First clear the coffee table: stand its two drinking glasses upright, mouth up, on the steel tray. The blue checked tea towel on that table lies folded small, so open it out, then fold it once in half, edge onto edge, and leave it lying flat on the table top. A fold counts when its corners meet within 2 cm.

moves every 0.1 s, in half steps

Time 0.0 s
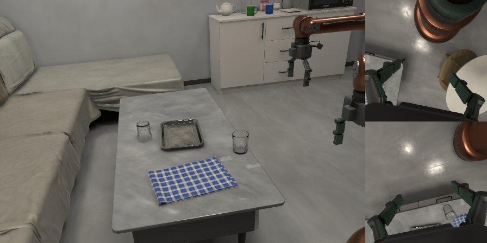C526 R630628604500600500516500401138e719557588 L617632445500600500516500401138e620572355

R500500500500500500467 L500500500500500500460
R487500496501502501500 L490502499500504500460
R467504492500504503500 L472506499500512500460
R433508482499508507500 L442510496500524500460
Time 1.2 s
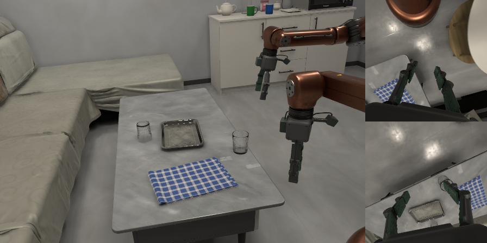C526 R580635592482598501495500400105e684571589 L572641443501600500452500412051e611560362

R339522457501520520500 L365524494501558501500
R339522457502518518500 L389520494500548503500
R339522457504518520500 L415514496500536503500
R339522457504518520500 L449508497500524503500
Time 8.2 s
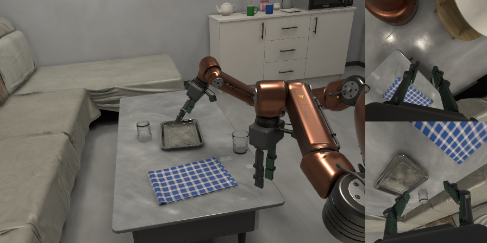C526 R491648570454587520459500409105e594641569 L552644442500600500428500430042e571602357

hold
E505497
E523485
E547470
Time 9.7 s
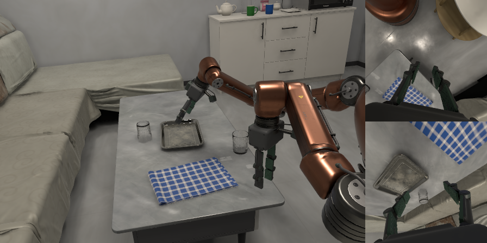C526 R491648570454586521460500409105e594641569 L552645442500600500428500430042e571602358

R458534546513498527500
R443546563515498538500
R428556580520498549500
R420562590523496554500
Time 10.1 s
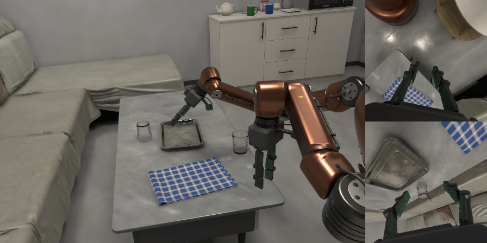C526 R484654577442577525461500408105e600648569 L552645442500600500428500430042e571602357

R416566595525496557500
R417566596526496559500
R423562590525496557500
R431556581522496552500
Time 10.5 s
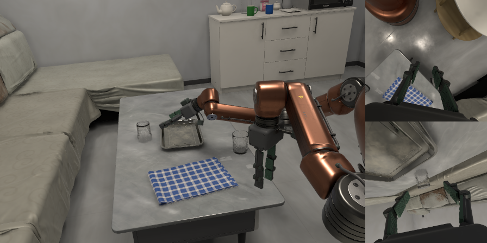C526 R468666595419549533463500407105e606659565 L552645442500600500428500430042e571602357

R446544561517496541500
R462532541513498532500
R478518521
hold
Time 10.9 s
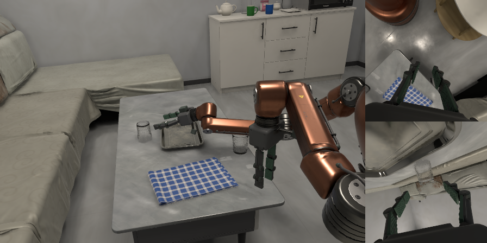C526 R461670603411530534464500407105e604665558 L552644442500600500428500430042e571602358

R496526500
hold
R496530493
R496530491
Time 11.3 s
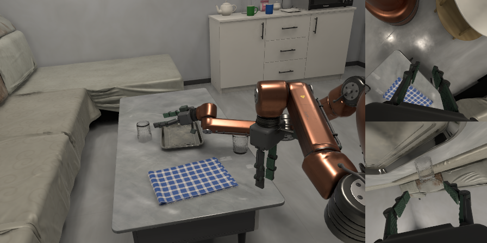C526 R461669605410526535464501407105e603665557 L552644442500600500428500430042e571602358

R495524489
R497512502499500498500 L495504503
hold
hold
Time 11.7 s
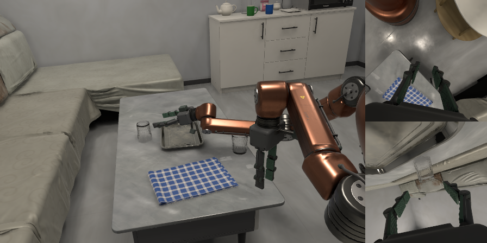C526 R460668604410526535464501407105e603665557 L552645441500600500428500430042e571602357

R502514503
L499500506
R498506501500500500500
R500500504
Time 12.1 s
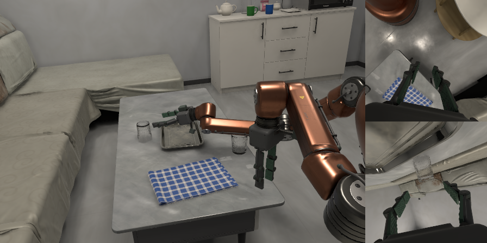C526 R460668604410526535464501407105e603665557 L552645441500600500428500430042e571602357

R499494503
R501492502
R503490501
hold
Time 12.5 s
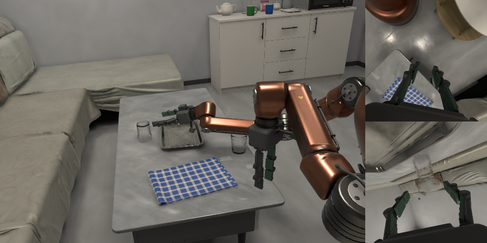C526 R459667605410526535464501407105e603665558 L552645442500600500428500430042e571602358

hold
R500496496
R500498500
R500492500499500498500
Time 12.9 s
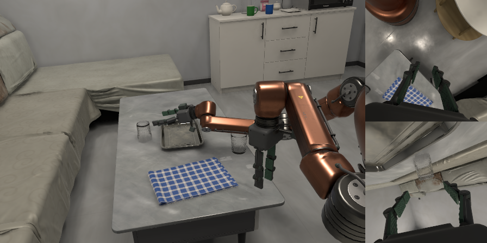C526 R460666605410526535464501407105e603664558 L552645442500600500428500430042e571602358

R501480502498500497500
R498466501496500493500
R492460503495500492500
R479466509495500489500
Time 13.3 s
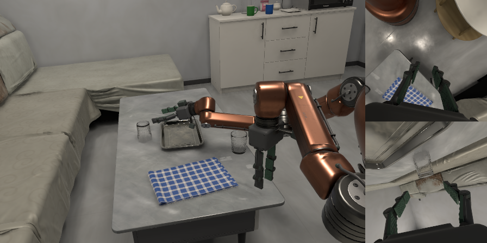C526 R459662605411529535464500407105e602661561 L552645442500600500428500430042e571602357

R465480513495500489500
R459498517496500491500
R456512517
R464518514
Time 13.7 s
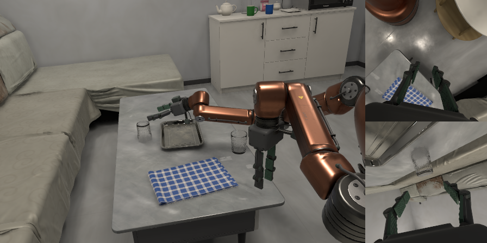C526 R454660607412534534464500407105e595653562 L552645442500600500428500430042e571602357

R473518510
R486512504
hold
hold
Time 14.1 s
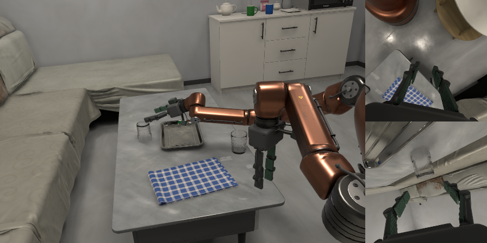C526 R450663609413535534464500407105e591652559 L552645442500600500428500430042e571602357

hold
R500498500
R500498500500500500491
R494502502
R486510504
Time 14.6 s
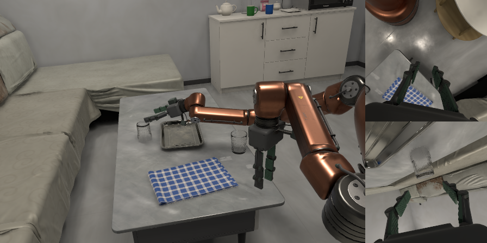C526 R449663609413535534464500407101e591652559 L552645442500600500428500430042e571602357

R476524506501500502500
R466538510502500503500
R462552511503500508500
R460562512503500508500
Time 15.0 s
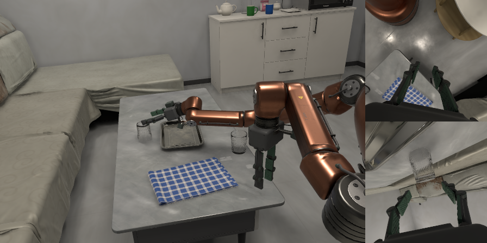C526 R444668611412533534464500407096e584650554 L552645442500600500428500430042e571602357

R465566508503500508500
R470562505503500508500
R478552500
R487536501502500503500
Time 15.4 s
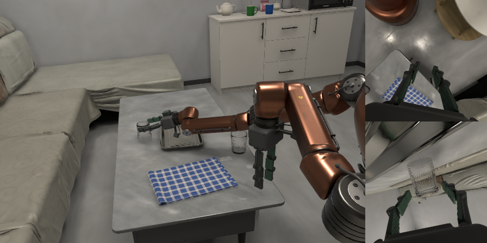C526 R439679612410529534465499406096e573644544 L552645442500600500428500430042e571602357

R496516505e452446462
R500504507501502502500e470462479
Re480468484
hold
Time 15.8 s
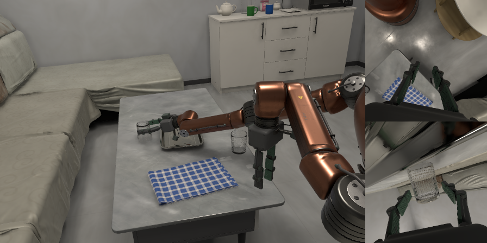C526 R438681612410527534464500407096e567637539 L552645442500600500428500430042e571602357

R502502499
hold
hold
hold
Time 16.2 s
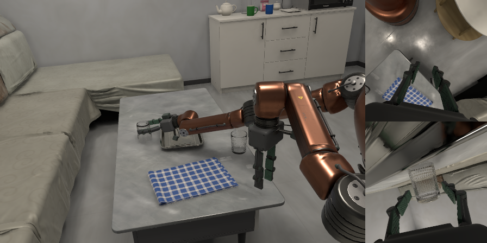C526 R438681612410527535464500407096e566637539 L552645442500600500428500430042e571602357

R502500499500500500462
hold
hold
hold
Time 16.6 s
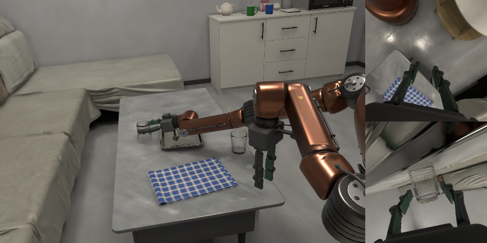C526 R438681612410527535464500407084e566637539 L552645442500600500428500430042e571602357

hold
hold
hold
hold
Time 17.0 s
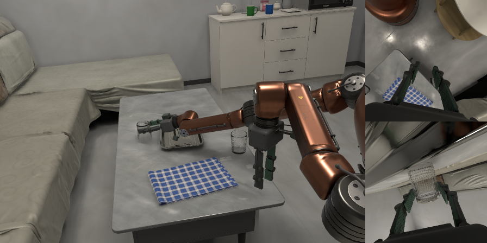C526 R438681612410527535464500407070e566637539 L552645442500600500428500430042e571602357

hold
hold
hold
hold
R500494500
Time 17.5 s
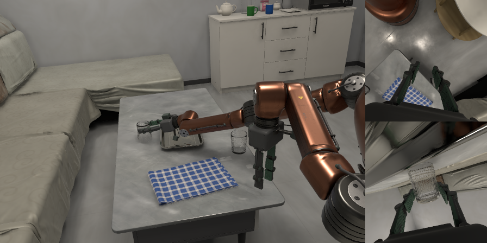C526 R438681612410527535464500407070e566637539 L552645442500600500428500430042e571602357

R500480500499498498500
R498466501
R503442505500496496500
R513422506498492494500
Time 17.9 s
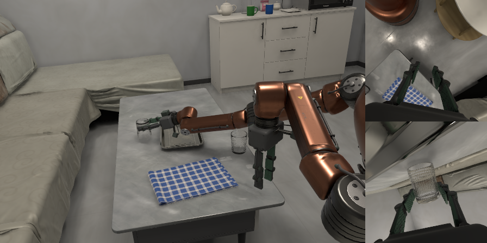C526 R438676613411530534465500406071e571641544 L552645442500600500428500430042e571602357

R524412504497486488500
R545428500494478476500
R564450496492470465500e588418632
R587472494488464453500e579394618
